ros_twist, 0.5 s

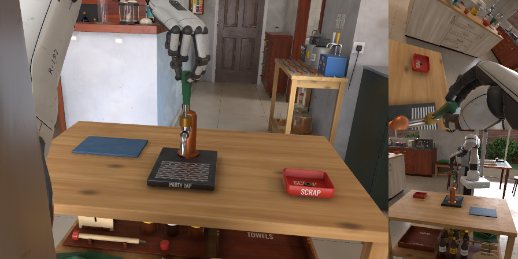R 541 -358 290, 0 0 -100, -85 -52 0, 23, tips 20 45 176, 34 91 178, 8 90 178, -15 61 80, -31 60 72. Camera -264 -118 443, 89 -30 -34, -31 -95 3

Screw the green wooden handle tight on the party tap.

twist: {linear: {x: 0.000, y: 0.000, z: 0.001}, angular: {x: -0.01, y: 0.00, z: 0.03}}
gripper: {position: 0.035}
thumb: {thumb_x: 0.001, thumb_y: -0.015, thumb_z: 0.000}
index: {index_x: 0.000, index_y: 0.010, index_z: 0.000}
middle: {middle_x: 0.000, middle_y: 0.012, middle_z: 0.001}
ring: {ring_x: 0.002, ring_y: -0.009, ring_z: 0.016}
little: {little_x: 0.000, little_y: -0.005, little_z: 0.013}
